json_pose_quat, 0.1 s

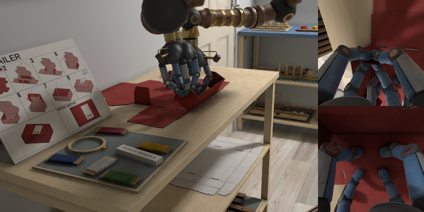R 566 -55 21, 0 0 -100, 72 69 0, 59, tips 0 -39 179, 39 0 179, 0 40 179, -39 0 179. L 515 98 74, -20 0 -98, 70 70 -14, 3, tips 0 11 177, 11 1 172, -1 -11 177, -11 -1 177. Base. Camera -83 1254 485, 49 -81 -33, -86 -51 -5
{"right": {"position": [0.566, -0.055, 0.021], "rotation": [0.000, 0.393, 0.919, 0.001], "gripper": 0.059, "thumb": [0.000, -0.039, 0.179], "index": [0.039, 0.000, 0.179], "middle": [0.000, 0.040, 0.179], "ring": [-0.039, 0.000, 0.179]}, "left": {"position": [0.515, 0.098, 0.074], "rotation": [0.093, -0.387, -0.917, 0.038], "gripper": 0.003, "thumb": [0.000, 0.011, 0.177], "index": [0.011, 0.001, 0.172], "middle": [-0.001, -0.011, 0.177], "ring": [-0.011, -0.001, 0.177]}, "base": [0.000, 0.000, 0.000]}

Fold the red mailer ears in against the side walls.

{"right": {"position": [0.565, -0.056, 0.010], "rotation": [0.000, 0.393, 0.920, 0.000], "gripper": 0.069, "thumb": [0.000, -0.045, 0.181], "index": [0.043, 0.000, 0.181], "middle": [-0.001, 0.043, 0.180], "ring": [-0.043, 0.001, 0.181]}, "left": {"position": [0.534, 0.098, 0.069], "rotation": [0.187, -0.381, -0.902, 0.076], "gripper": 0.000, "thumb": [0.000, -0.002, 0.169], "index": [0.004, 0.000, 0.168], "middle": [0.000, 0.007, 0.165], "ring": [0.006, 0.004, 0.166]}}
